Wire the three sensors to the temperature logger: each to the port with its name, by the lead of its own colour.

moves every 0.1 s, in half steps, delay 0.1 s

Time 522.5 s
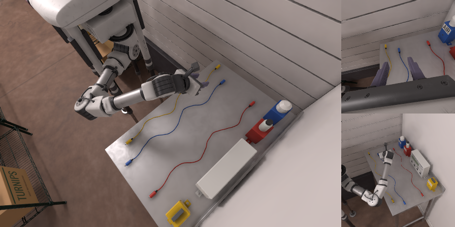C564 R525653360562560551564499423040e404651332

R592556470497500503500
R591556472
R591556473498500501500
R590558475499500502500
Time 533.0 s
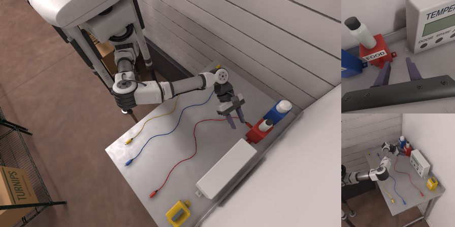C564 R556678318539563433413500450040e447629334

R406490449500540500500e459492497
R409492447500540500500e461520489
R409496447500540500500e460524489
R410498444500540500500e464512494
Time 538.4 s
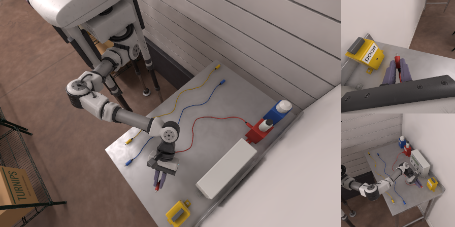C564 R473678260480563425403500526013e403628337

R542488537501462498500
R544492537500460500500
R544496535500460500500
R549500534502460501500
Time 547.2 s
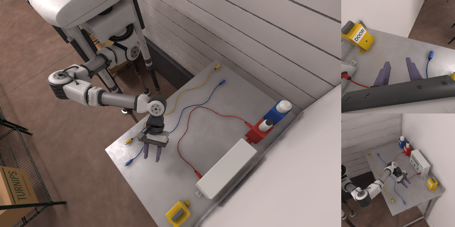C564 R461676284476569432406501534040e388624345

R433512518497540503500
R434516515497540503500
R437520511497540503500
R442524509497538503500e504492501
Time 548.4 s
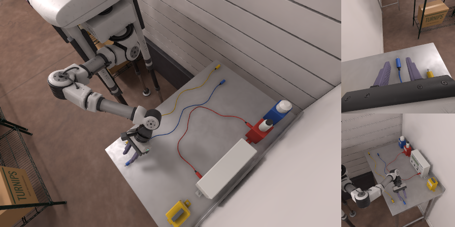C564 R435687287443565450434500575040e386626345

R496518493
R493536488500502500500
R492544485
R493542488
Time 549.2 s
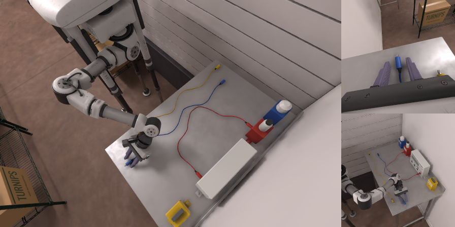C564 R433698284443565450435500576040e387632343

hold
R500502500501500502460
hold
R500502500500500500500
hold
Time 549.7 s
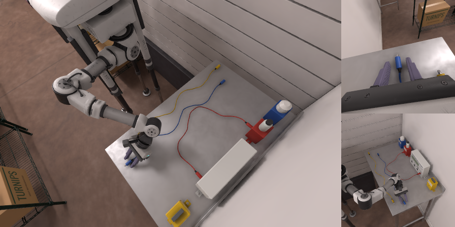C564 R433698284442565451435500576040e387632343

hold
hold
hold
hold
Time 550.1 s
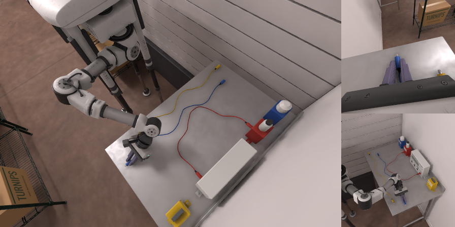C564 R433698284443565450435500576013e387632343

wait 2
R502480501502498501500
R506458500502492501500
R518442497500484500500
R528444497500474500500
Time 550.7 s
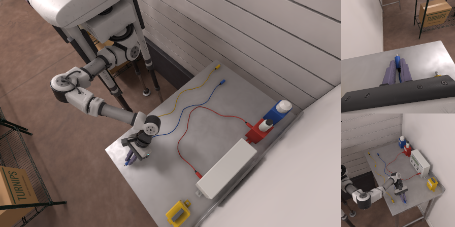C564 R435691284445565448430500572013e386627345

R542446497500466500500
R554452499500462500500
R568460501500460500500e493504502
R575468500500460500500e495520495
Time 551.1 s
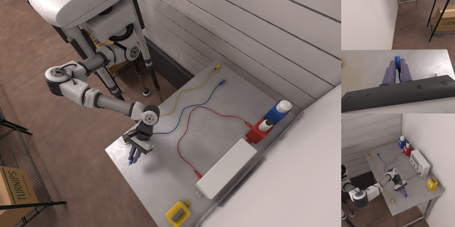C564 R446681284460565435414500552013e385623347

R577478501500460500500
R579482501500460500500
R582486502501460498500
R582490502501460498500
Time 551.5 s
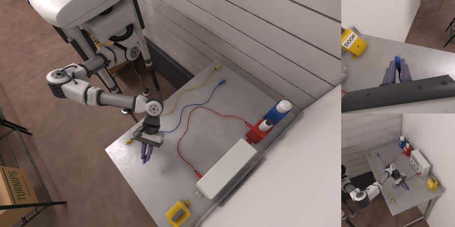C564 R462677284480565427403500526013e386625346

R582494504500460500500
R582496504500460500500
R584498505502460501500
R582500504502460501500
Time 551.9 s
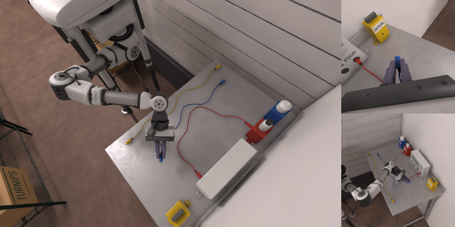C564 R478676285501565424400499498013e389626344

R581502506500460500500
R581506506501460498500
R582510504501460498500
R582514504500460500500
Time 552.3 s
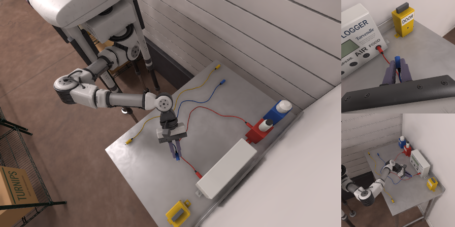C564 R495677286522566428405499470013e393629340

R578518503500460500500e521518485
R577524501500460500500e519520485
R568530496501462498500e519528485
R558536493501468498500e514532485
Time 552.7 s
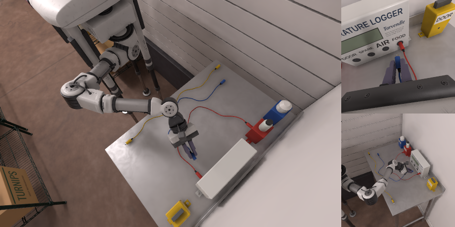C564 R509680287539565435415499447013e397632338

R542542491500478500500
R530540488500488500500
R515526492500494500500
R505510497
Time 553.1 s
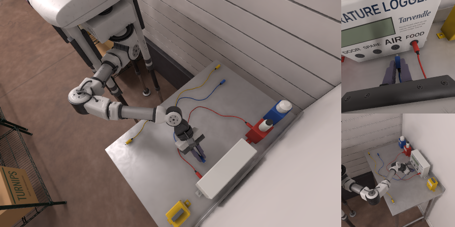C564 R518688285548565442423499436013e401639335

hold
hold
R507498490
R514498481501502498500
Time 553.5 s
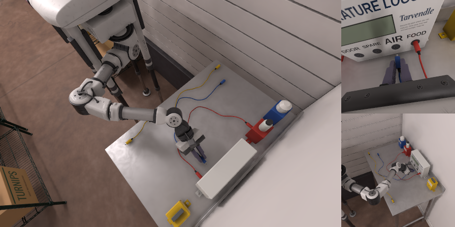C564 R518688284548565442423499436013e402640334

R516500482
R513500485
R510498488
R508498488
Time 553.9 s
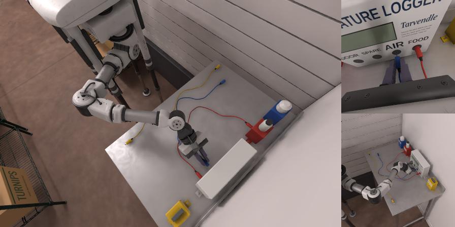C564 R521688281549565441423500436013e405640333

R510500488
R512500487
R513500485
R513498483
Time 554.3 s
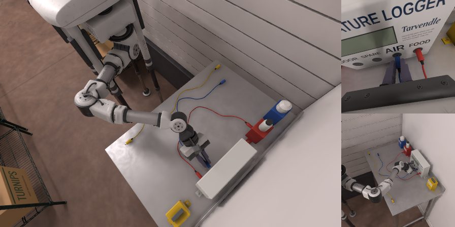C564 R522689279548566442423500436013e407641333

R511498482
R514498481
hold
hold
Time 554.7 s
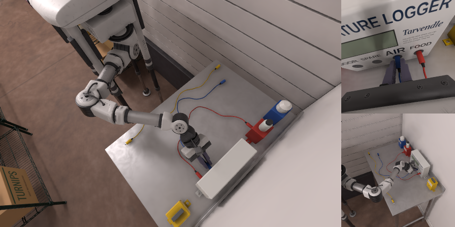C564 R523689278548567443423500436013e408641332

hold
R502498494
R498498499e493496502
R498498501
R498498501
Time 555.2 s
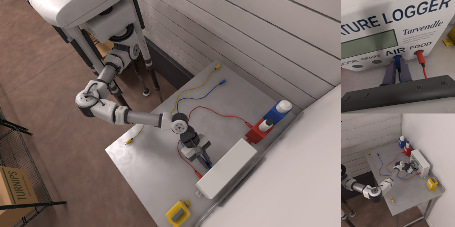C564 R523689278549565442423500436013e407640333

hold
hold
R498498501500500500527
hold
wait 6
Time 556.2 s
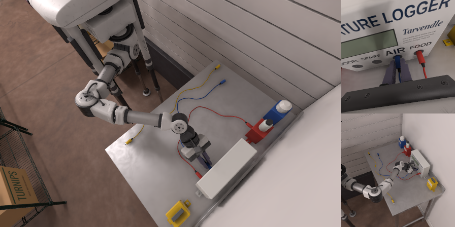C564 R523689278549565442423500436014e407640333

R498498501
hold
hold
hold
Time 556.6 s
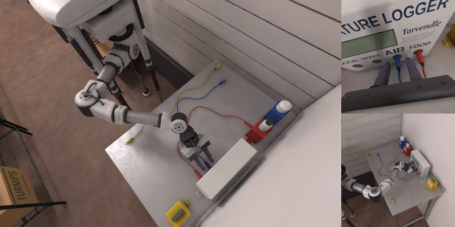C564 R523688278549565442423500436040e407640333

R494482513
R492466527500498500500
R497456549500488500500
R504460566500478500500
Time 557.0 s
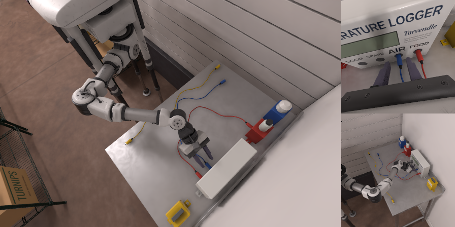C564 R522683284550565443425500434040e404637334

R511466580500468500500
R519474588502462501500
R524480592502460501500
R525486594502460501500e487488509
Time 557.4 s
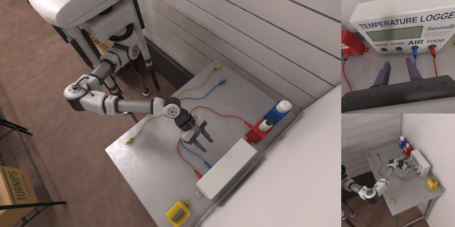C564 R525677301562565457443500417040e399633337

R527490595500460500500e490492506
R527494595500460500500e493498502
R528498593502460499500e501506498
R527500595502458499500
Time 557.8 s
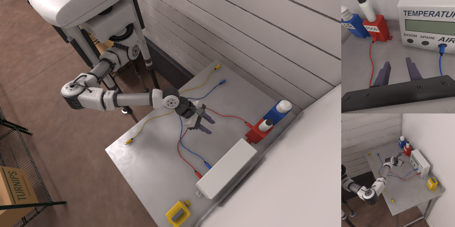C564 R530675321572565476469500405040e398633338

R527500595500458500500
R527502595500460500500
R527502597502460501500
R527504597502458501500
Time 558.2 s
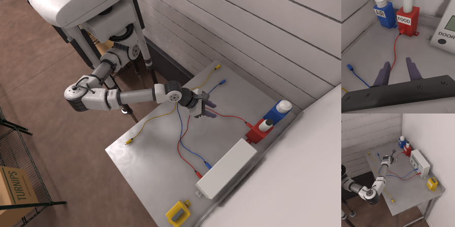C564 R535676340576565498497500400040e401636336

R525506594500458500500
R525508594500460500500
R525510594502460501500
R525512594502460501500
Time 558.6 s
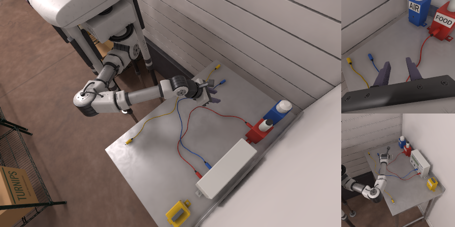C564 R540677360573565519526500403040e409642332

R526516592500460500500
R527520591500460500500
R526526584500462500500
R527532574500468500500
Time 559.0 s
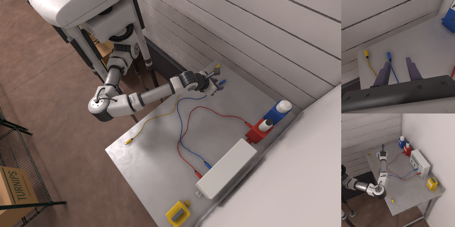C564 R545681378565565539551500414040e421649329

R526536557500478500500
R524534540
R515522519500496500500
hold
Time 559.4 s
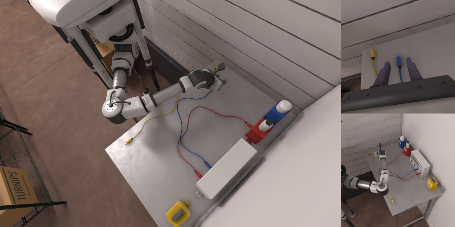C564 R550687387561565545560500420040e430653329

R500500500
hold
R502502501
R507516504
R512530510502502499500
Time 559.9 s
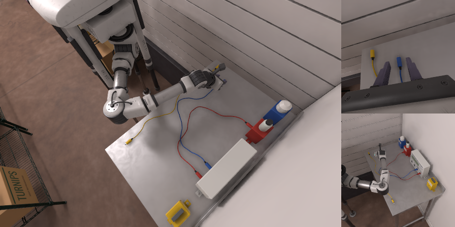C564 R550688387561565545560500420040e431653329

R513536512
R510534509
R507526506
R503520503
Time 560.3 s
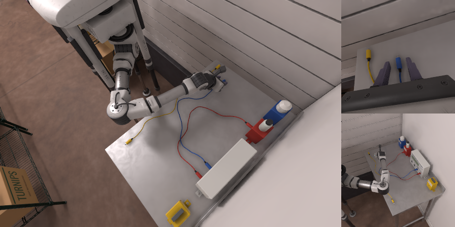C564 R553695389561565546559500420040e433656329

R501510502
R502504501
hold
R500500500500500500460
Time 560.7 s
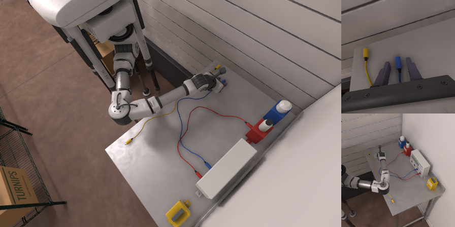C564 R553696390561565546559500420040e434657329

hold
hold
hold
hold
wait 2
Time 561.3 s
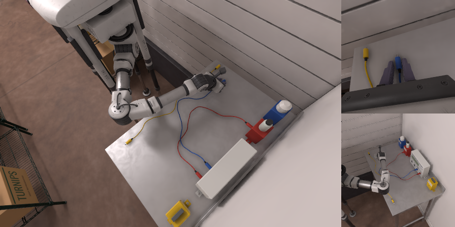C564 R553696390561564546559500420013e434657329

hold
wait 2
R502482499500504500500
R504462495500510500500
R506452493498518499500
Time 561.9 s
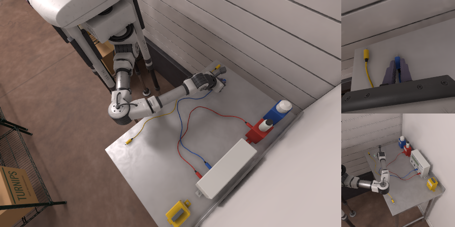C564 R553693389563565544557500418013e434654329

R510454488498526499500
R517456484500532500500
R522454479500536500500
R528456473500538500500
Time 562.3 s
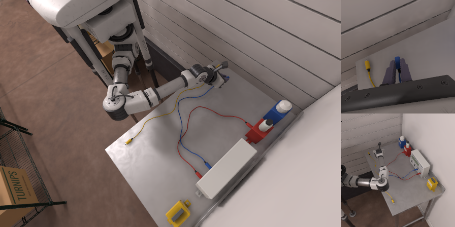C564 R556684386570565530539500408012e434641330

R531460469498540499500
R537468465499540498500
R539474463501538498500e534468512
R540480459500538500500e540476511
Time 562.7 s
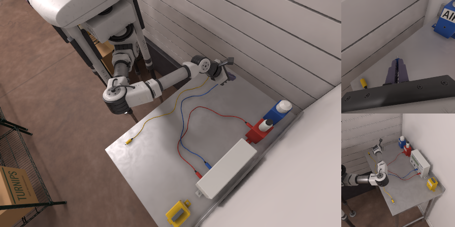C564 R564677380576565509512500401006e440633332

R542486460500540500500e547482511
R543490458498540499500
R543494458498540499500
R541496457498538499500
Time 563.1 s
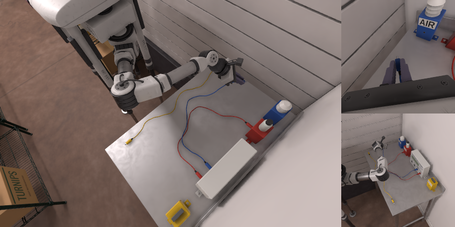C564 R572675371575565488485500401013e450630334

R540500459499538498500
R539504459499538498500
R539508459500540500500
R539512459500540500500e561498526
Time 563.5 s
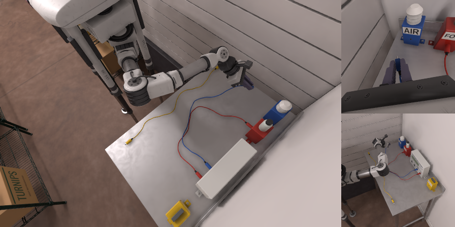C564 R581676363570565468459500409013e461630338

R536516462498538499500
R533522464498538499500
R529526464500538500500
R526528468500534500500
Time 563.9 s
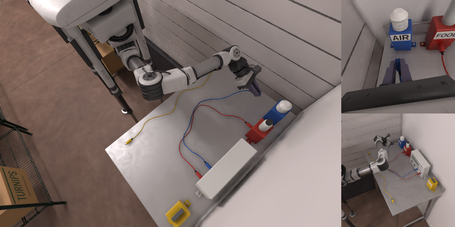C564 R588680355558565451436500424013e474632344

R520530472498530499500
R517532478498522499500
R514534481498514499500
R510524488500506500500
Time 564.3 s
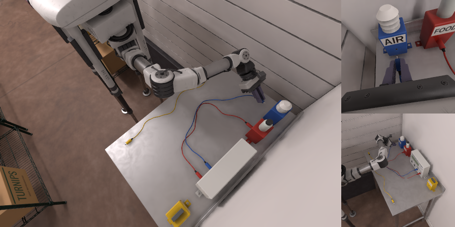C564 R592687350549564442424500435013e482636348

hold
hold
hold
hold
R503500497503500503500
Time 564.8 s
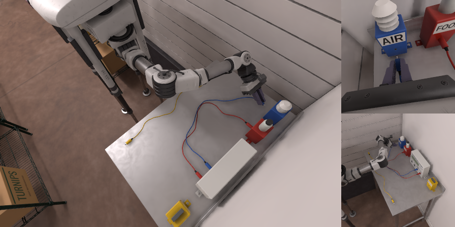C564 R592688350549565441423500436013e482637348

R508502494507500506500
R510504493510500507500
R509504490510500507500
R507504490510500507500
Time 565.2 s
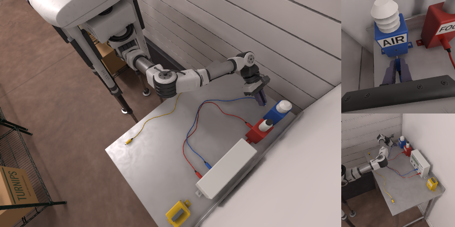C564 R594689349546569445423500436013e483638348

R509502490509500507500
R509502490
R510500488
R510500488
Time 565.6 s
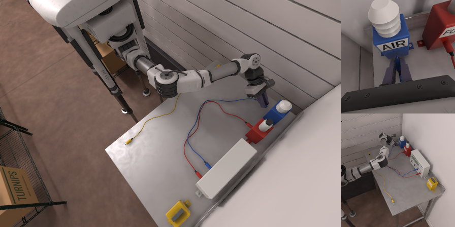C564 R596689346543574448423500436013e485639349

R510498488
R510500488
R510500488
R513500485
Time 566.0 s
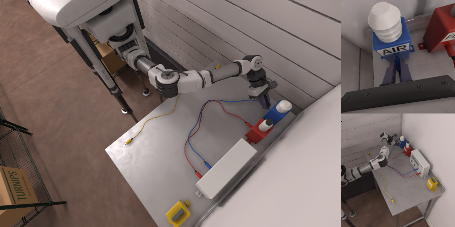C564 R597689345543574449423500436013e486639350

R516498482
R516498482
R513498483
R513498483
